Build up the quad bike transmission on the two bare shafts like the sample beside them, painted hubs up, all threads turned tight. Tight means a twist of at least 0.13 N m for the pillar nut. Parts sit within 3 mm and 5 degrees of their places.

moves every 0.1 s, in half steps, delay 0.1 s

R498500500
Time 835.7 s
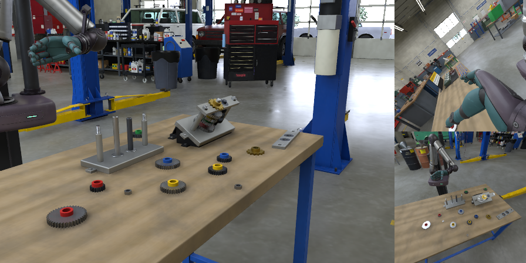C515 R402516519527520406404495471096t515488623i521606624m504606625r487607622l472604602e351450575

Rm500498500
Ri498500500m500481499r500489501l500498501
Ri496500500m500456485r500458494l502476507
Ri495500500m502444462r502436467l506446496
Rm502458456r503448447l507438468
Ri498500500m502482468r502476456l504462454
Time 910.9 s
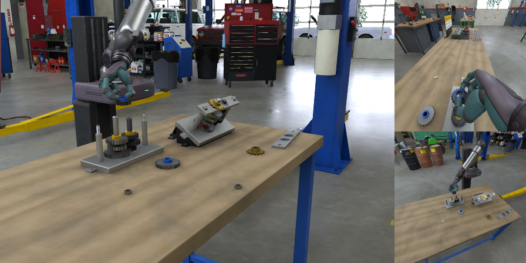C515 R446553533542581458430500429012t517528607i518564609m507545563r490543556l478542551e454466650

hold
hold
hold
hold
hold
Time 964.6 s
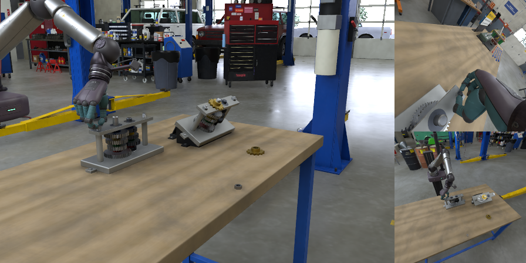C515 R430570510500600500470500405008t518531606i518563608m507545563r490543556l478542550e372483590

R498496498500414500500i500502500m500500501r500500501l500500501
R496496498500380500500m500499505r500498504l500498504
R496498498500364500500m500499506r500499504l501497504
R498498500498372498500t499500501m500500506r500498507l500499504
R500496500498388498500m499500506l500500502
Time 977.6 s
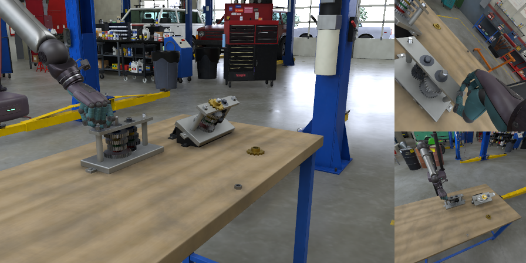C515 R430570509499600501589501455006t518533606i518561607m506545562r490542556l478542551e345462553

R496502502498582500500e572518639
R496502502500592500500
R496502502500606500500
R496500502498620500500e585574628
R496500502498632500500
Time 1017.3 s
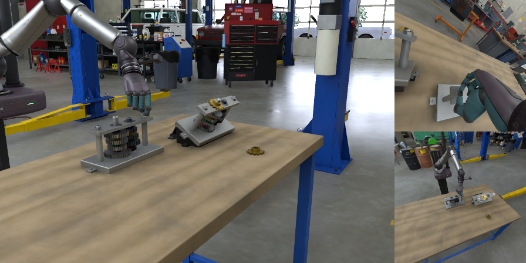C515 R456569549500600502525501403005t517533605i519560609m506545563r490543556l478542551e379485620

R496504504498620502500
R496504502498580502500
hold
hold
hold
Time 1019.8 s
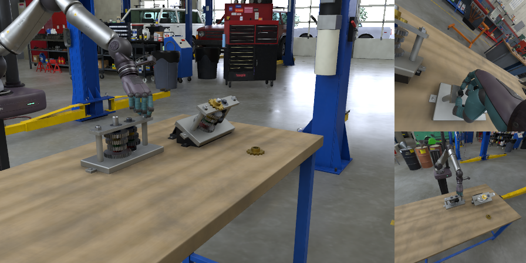C515 R456571548498600501571502430011t517529606i517566608m506544574r490540566l479539559e370472604

R502492500498400496500
R502490498500400498500
R502488498500398498500
R502488498502394498500
R502488498502384496500
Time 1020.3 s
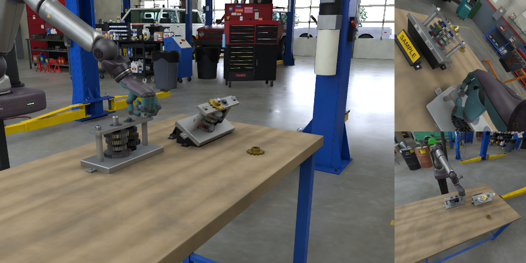C515 R457571549498600499600502497011t517529606i517566608m506544574r490540566l479539559e357472566

R502488496502372496500
R500490496504364496500
R498492496504360498500t500501500i500499500
R494496496504378498500t501500500i501495500
R494500497504406500500t500501500
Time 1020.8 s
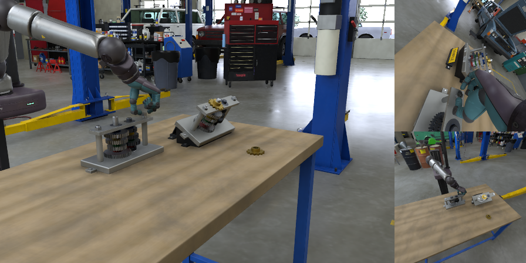C515 R458569549500600499561501579010t517529607i518565608m506544574r490540566l479539559e360496545

R492500497502448500500t500499500i501495500
R494500499502484500500t500502499i500499499
R494498499500534500500t500505498i500497498m500500499r500500499l500500499
R496498498500582500500t501509497i501494496m500500497r500500497l501500497
R494496497500618500500t501509497i501492496
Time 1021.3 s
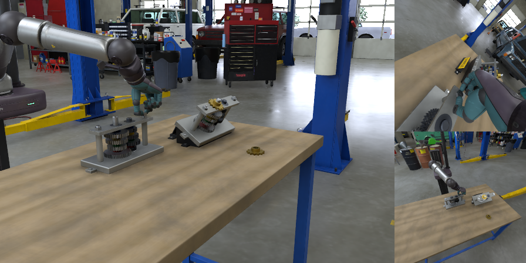C515 R458569549500600499558501582006t518532605i518561607m506544573r490540565l479539558e361497544

R494498499502636500500m500500497r500500497
R494500499502636498500t501508497i502491496m500500497r500500497l501501498
R494500501500630498500m500500497l501501498
R494502501500620498500m500500497r500500497l500500498
R494502501500610498500m500500497r500500497l500500498
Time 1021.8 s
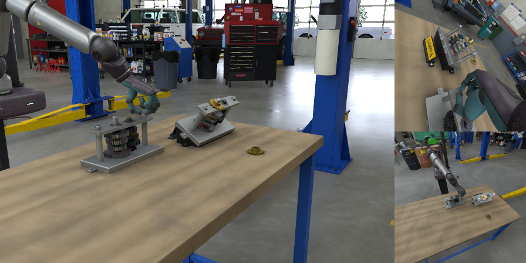C515 R457570549499600500600501501005t518533606i519561608m506544568r490540561l479540555e355473562

R494502501500604498500
R496500504500600498500m500500497r500501497l500501498
R496500504498600500500
R496500504498600500500
R496500504498608500500m500501498r499501499l500501499e571568675
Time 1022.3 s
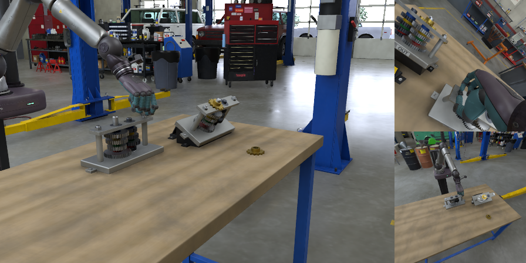C515 R456570549499600501575501434005t518533605i519561608m506544564r490541557l479541552e368470600

R498500504498620500500
R498498504498632500500
R500498504496640500500i501490495r500502499
R500498504496632502500t500505498i501494497r500501500
R498500504498604502500t500501499i500499499r500499500
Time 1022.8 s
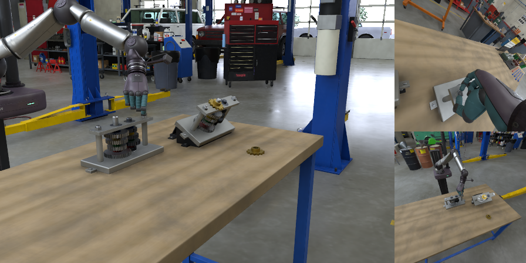C515 R456569549500600501492501400005t518533606i518561608m506545563r490543556l478541551e383491621

R498500504498568502500t501498500i501502500r500499500
R496500502500526500500t501496500i500504500
R496500500500484500500
R498500500500432500500t500498500m500500501r500500501l500500501
R498498500500392500500i499501500m500499505r500499504l500499504
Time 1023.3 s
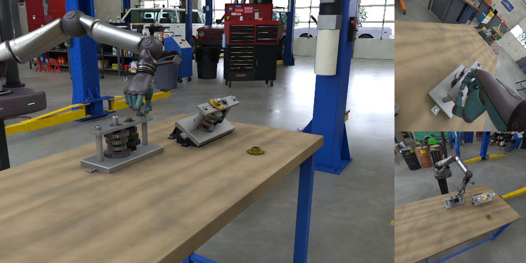C515 R456570549500600500479500402011t519529606i519564608m506545563r490542556l478541551e385495620

R496498500500368500500t499500501i499501500m500500506r500499503l500499503
R496498500500364500500m500500506r500499506l501498505
R496498500498370498500m500500506l500500503
R498498500498380498500m500499505r500500504l500500503
R500496500498390496500r500500502l500500502
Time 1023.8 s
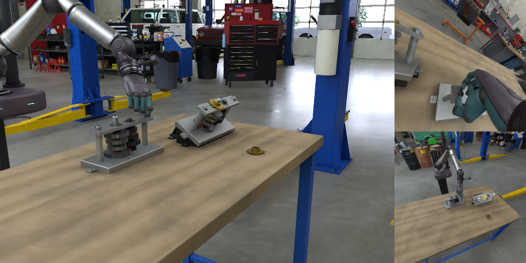C515 R456571549498600501566502425011t518529607i518565608m506544572r490540563l478540557e371473607

R502492500498396496500m500500502r500500502
R502490498498400496500r500500502
R502490498500400496500l501500501
R502490498500398496500
R500490496502394498500
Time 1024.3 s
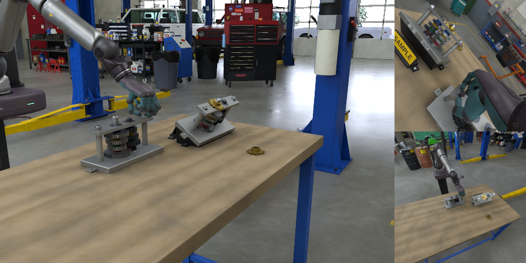C515 R457571549498600499599502489011t518529607i518565608m506544574r490540566l479540559e358471570

R500488496502384498500
R501490494502372498500
R501492494504362496500l500499500
R499496494504362498500t500505500i501495500
R494498496504388498500
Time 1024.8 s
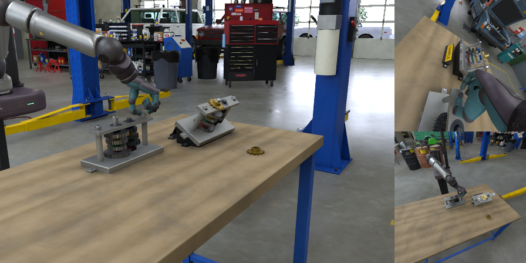C515 R458569549500600499569501572010t518529607i518565608m506544574r490540566l479539559e358493545

R494500499502420500500t499500500i500495500
R494500501502454500500t500499499i500500499
R494500499t500502498i500497498m500500498r500500498l500501499
Rm500500497r500500497l501501498
Rt500505498i500495498m500500497l501500497
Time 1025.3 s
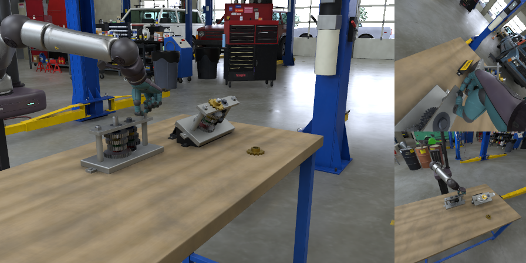C515 R457570549500600500538500592006t518532606i518561608m506544572r490540565l479539558e366503546

Rm500500497r500500497l501500497
Ri501495498m500500497r500500497
R496498500500506500500t501503499m500500497r500500497l500500498
R498498500500514500500m500500497r500500497l500500498
R498498498500540500500m500500497l500501498
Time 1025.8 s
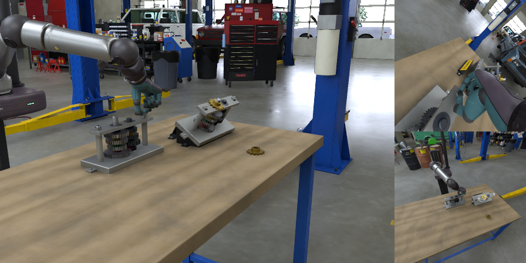C515 R457569549500600500541500591005t518533606i518561608m506544568r490540560l479539554e365503546

R496498498500580500500t500504499i501494497m500500497r500501497l500501498
R496500498500616500500t500503499i501495498m500500497l500501498
R494500499500634498500t499503499m500501498
R494500499500636498500i501495497m500501498r500501499l500501499
R494502501500628498500t500505499i501494497l500501499
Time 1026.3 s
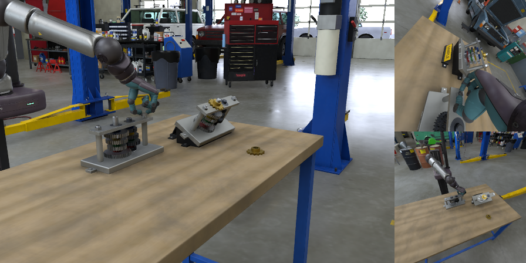C515 R457569549499600500593501538005t518533606i518561608m506545564r490541557l478541552e354482551

R494502501500620498500t500505498i501493496
R494502501500610498500t500506498i501492496r499501499
R496502502500602498500t501507498i502491496
R496502500498598498500i502490495r499501499
R496502502498598500500r500501499
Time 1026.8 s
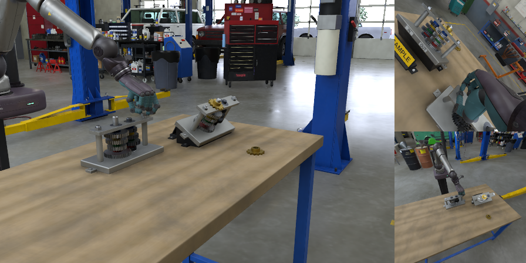C515 R457570549500600501591501459005t518533605i519561608m507545563r490542556l478542551e362468584

R496502502498600500500t500507498
R496500502498606502500
R496500502498618502500
R496500502498632502500
R498500504496640502500
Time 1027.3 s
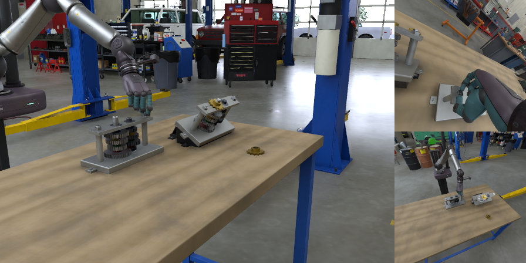C515 R456569549500600502533502406005t518533605i518561608m507545563r490543556l478542551e376481617

R498500504496634502500t500505498i501494497
R498500504498606502500t500502499i500499499
R496502504498570502500t501499499i500502500
R496502504500528502500t501496500i500504500
R496502502500488502500
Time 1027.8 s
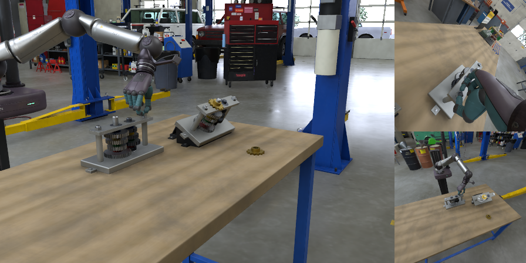C515 R456570549501600500466500406008t518531605i518562607m507545563r490543556l478542551e386498618

R498500502500436502500t500498500
R498498502500394502500
R498498502500370500500i500501500m500500501r500500501l500500501
R496500502500362500500i499501500m500499505r500498504l500498504
R498500502498370500500t499500501m500498507r500499503l500499503
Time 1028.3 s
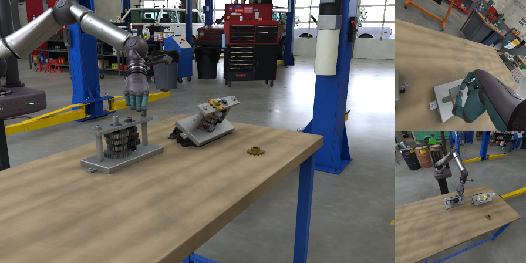C515 R456570549499600501533501405011t518529605i518565608m507544565r490542557l478541552e377481617

R498498502498378498500m500499507
R500496502498388498500m500500505r500498503l501500502
R500492500498396498500m500500504r500497504
R502490500498400496500l500500502e435482326
R502490500500400496500m500500502r500500502l500500502
